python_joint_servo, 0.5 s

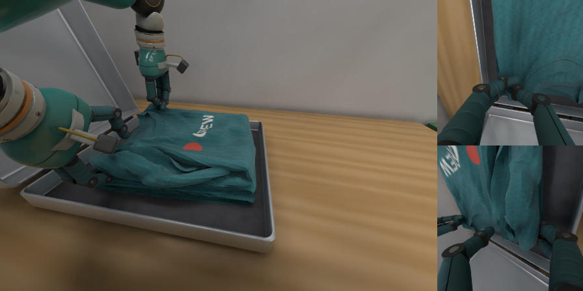R joints 102 -7 -92 81 49 -80 -56, 396 233 94, 64 11 -76, -77 14 -62, 53, tips 0 -35 146, 12 34 147, -12 34 146. L joints 85 45 -76 66 -101 81 -141, 605 242 106, 14 15 -98, -99 3 -13, 0, tips 0 -1 144, 12 7 141, -12 -10 148. Torso joints 485. Base. Head 8 34. Camera 196 12 261, 82 12 -56, 14 -99 0
right.servo_j([1.773, -0.115, -1.609, 1.407, 0.860, -1.394, -0.978])
right.gripper.move(0.053)
right.move_thumb(0.000, -0.035, 0.146)
right.move_index(0.012, 0.034, 0.147)
right.move_middle(-0.012, 0.034, 0.146)
left.servo_j([1.480, 0.792, -1.332, 1.156, -1.769, 1.421, -2.467])
left.gripper.move(0.000)
left.move_thumb(0.000, -0.001, 0.144)
left.move_index(0.012, 0.007, 0.141)
left.move_middle(-0.012, -0.010, 0.148)
torso.move(0.485)
base.move(0.000, 0.000, 0.000)
head.move(0.141, 0.595)

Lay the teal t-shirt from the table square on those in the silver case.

right.servo_j([1.765, -0.091, -1.589, 1.441, 0.869, -1.380, -0.974])
right.move_index(0.012, 0.035, 0.146)
right.move_middle(-0.012, 0.035, 0.146)
left.gripper.move(0.001)
left.move_thumb(0.000, -0.028, 0.125)
left.move_index(0.012, 0.019, 0.134)
left.move_middle(-0.012, 0.020, 0.133)
head.move(0.143, 0.595)
